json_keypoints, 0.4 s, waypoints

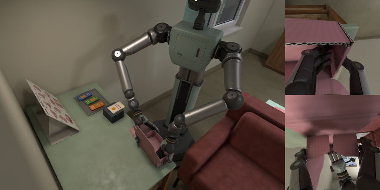R 545 -19 825, 34 75 -57, -91 41 -1, 126, tips 0 -79 143, 23 78 145, 0 78 145, -23 78 144. L 634 150 806, 38 3 -92, 37 91 18, 3, tips 0 13 143, 23 -9 143, 0 -8 143, -23 -7 143. Base. Camera 1219 288 1824, -66 -37 -65, -53 84 7
{"right": {"points": [503.3, -108.9, 892.5, 611.2, -49.1, 825.3, 478.1, 11.1, 823.8], "thumb": [0.0, -78.9, 142.6], "index": [23.0, 77.6, 144.9], "middle": [0.0, 77.9, 144.9], "ring": [-23.0, 77.7, 144.4]}, "left": {"points": [587.8, 146.4, 916.6, 637.8, 160.4, 807.7, 629.2, 139.1, 803.6], "thumb": [0.0, 13.1, 143.3], "index": [23.0, -8.6, 142.8], "middle": [0.0, -7.9, 143.4], "ring": [-23.0, -7.3, 143.2]}, "base": [0.0, 0.0, 0.000]}

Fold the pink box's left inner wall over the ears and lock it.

{"right": {"points": [505.9, -108.7, 891.1, 613.7, -49.0, 823.6, 480.6, 11.2, 822.4], "thumb": [0.0, -79.3, 142.4], "index": [23.0, 77.2, 145.3], "middle": [0.0, 78.3, 144.7], "ring": [-23.0, 77.5, 144.9]}, "left": {"points": [593.4, 157.2, 910.6, 637.0, 161.5, 798.4, 629.5, 143.0, 796.6], "thumb": [0.0, -10.8, 131.0], "index": [23.0, -0.1, 141.4], "middle": [0.0, 0.3, 140.9], "ring": [-23.0, 0.2, 141.1]}, "base": [0.0, 0.1, 0.000]}
